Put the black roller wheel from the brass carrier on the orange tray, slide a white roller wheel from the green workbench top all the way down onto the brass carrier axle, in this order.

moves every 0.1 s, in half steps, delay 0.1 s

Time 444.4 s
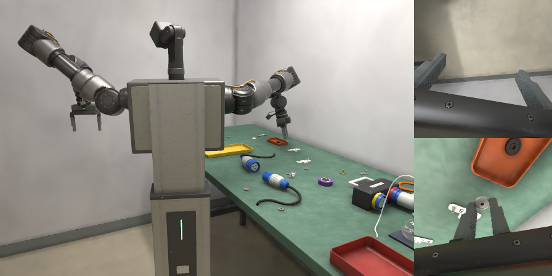C515 R623613662523596488546501589021e606523609 L355584611500600500400500494110e335481563

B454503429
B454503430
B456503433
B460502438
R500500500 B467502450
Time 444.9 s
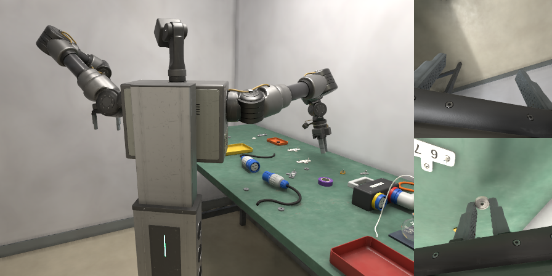C515 R651613593519597482568500574021e621523547 L379584614500600500402500521110e346481573

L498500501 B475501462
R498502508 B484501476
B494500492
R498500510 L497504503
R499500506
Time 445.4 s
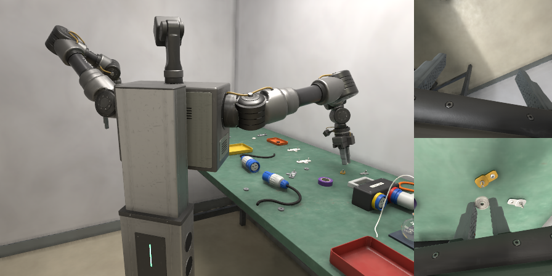C515 R656613567517597481574500567021e622523529 L387583613500600500405500530110e350481575

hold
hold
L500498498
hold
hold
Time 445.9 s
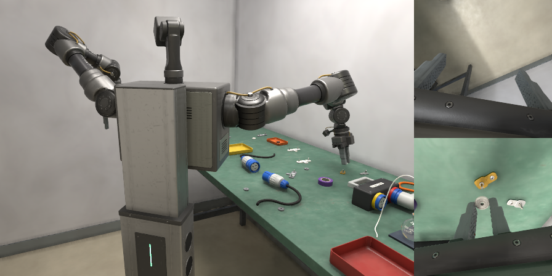C515 R656613567517597481574500567021e622523529 L387583613500600500405500530110e350481575

hold
hold
hold
R500506502503500503500
R499512504507500506500
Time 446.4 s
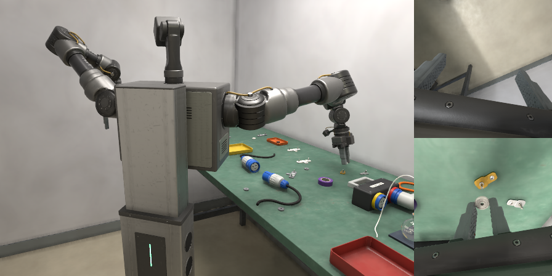C515 R656613567517597481574500567021e622523529 L387583613500600500405500530110e350481575

R499522504512500511500
R499528506516500512500
R499528504512500509500
R500522502507500506500
hold
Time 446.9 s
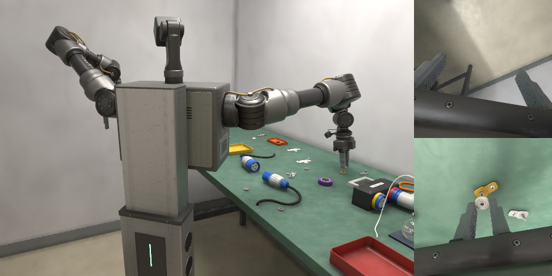C515 R656619568510599489574500567021e624527525 L388583613500600500405500530110e350481575

R500504502
hold
hold
hold
R499502498
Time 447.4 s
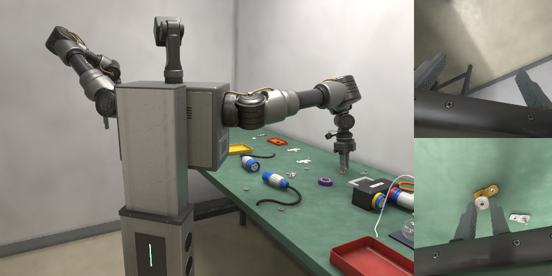C515 R656620568509599490574500567021e624527525 L387584613500600500405500530110e350481575

R499504498
R498506500
R500508500
R500510500
R500510500
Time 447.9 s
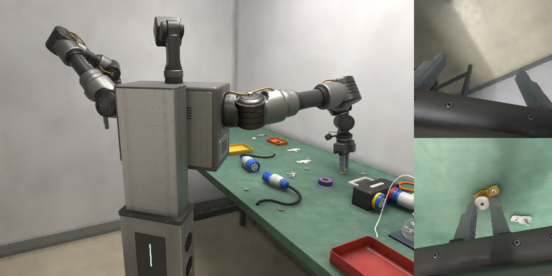C515 R655621568509599490574500567021e624528525 L387584613500600500405500530110e350481575

R500510500
R500510500
R500508500
hold
hold
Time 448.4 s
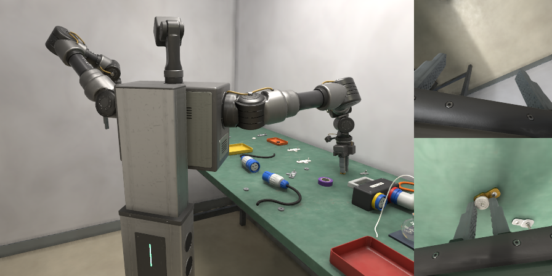C515 R656623568509599490574500567021e624529525 L387584613500600500405500530110e350481575

hold
R500502500500500500514
hold
hold
hold
R500494500
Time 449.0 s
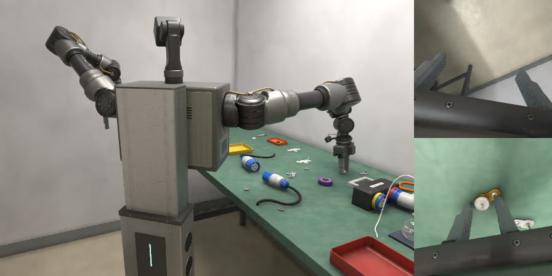C515 R656623568509599490574500567035e624529525 L387584613500600500405500530110e350481575

R500486500
R500470500500500500507
R500454500
R498436500500500500519
R498420500
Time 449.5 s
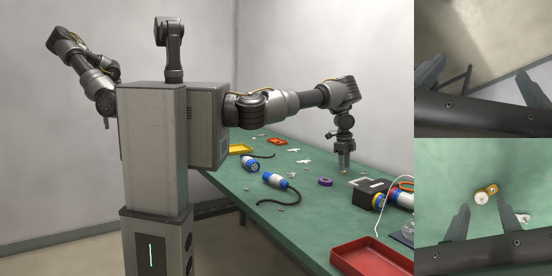C515 R656617568509599490574500567049e624525524 L387584613500600500405500530110e350481575

R500414500500500500519
R500420500
R500438500498500500505
R500458500
R500476500
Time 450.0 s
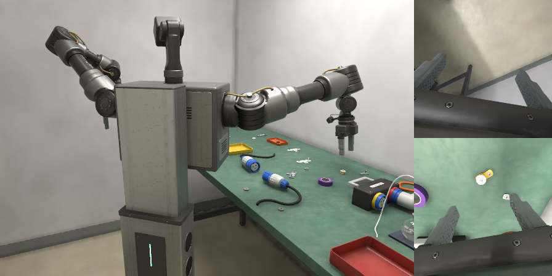C515 R655599568509599491574500567080e623517522 L387584613500600500405500530110e350481575

hold
hold
hold
hold
hold
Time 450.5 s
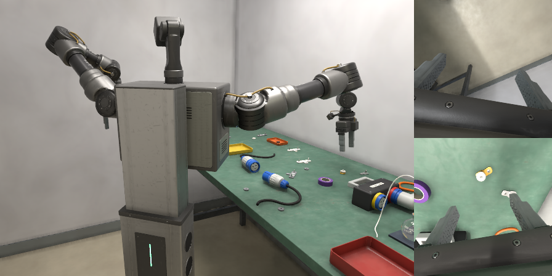C515 R655596568509599490574500567080e622516522 L387583613500600500405500530110e350481575

hold
hold
hold
hold
hold
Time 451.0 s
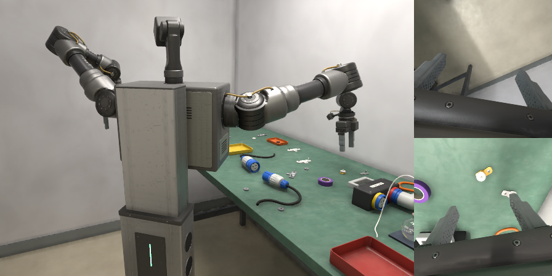C515 R655596568509599490574500567080e622516522 L387584613500600500405500530110e350481575

done
